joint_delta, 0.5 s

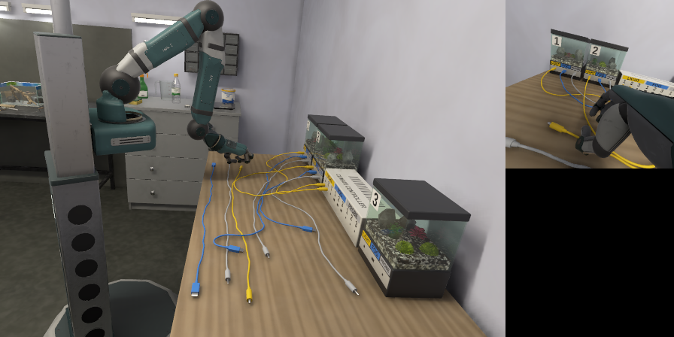R joints 11 45 145 -64 38, 480 -46 47, 43 29 -85, 75 -64 16, 13, tips 17 27 107, 17 66 107, 7 44 74. Torso joints 659. Base. Camera -175 -1076 491, 53 77 -35, 84 -54 8

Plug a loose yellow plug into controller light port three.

R439596478370675501t500499500i500500500m500500500 B500500500
